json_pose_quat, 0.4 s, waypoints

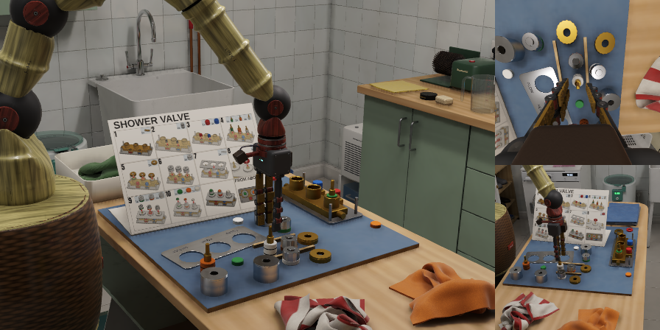R 570 -168 104, 0 0 -100, 6 -100 0, 37. Base. Camera -146 -1507 755, 42 85 -32, 90 -44 1
{"arm": {"position": [0.570, -0.168, 0.104], "rotation": [0.002, 1.000, 0.028, 0.001], "gripper": 0.037}, "base": [0.000, 0.000, 0.000]}

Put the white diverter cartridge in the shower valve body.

{"arm": {"position": [0.569, -0.169, 0.068], "rotation": [0.002, 1.000, 0.028, 0.002]}}
